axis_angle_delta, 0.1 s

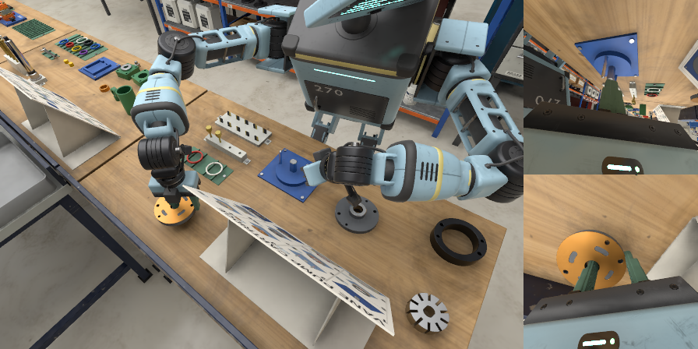R 633 -270 874, 0 1 -100, -42 91 1, 48. L 429 9 932, -42 -51 -75, 77 -64 1, 0. Base. Camera 907 148 1522, -54 -33 -77, -45 89 -7

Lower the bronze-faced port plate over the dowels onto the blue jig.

right position: -5.2 -0.3 2.0; rotation: -0.03 0.00 1.00 19.6; gripper: 0.8
left position: 0.6 0.5 -0.4; rotation: 0.24 0.76 0.60 0.4
base: 0.0 0.0 0.0
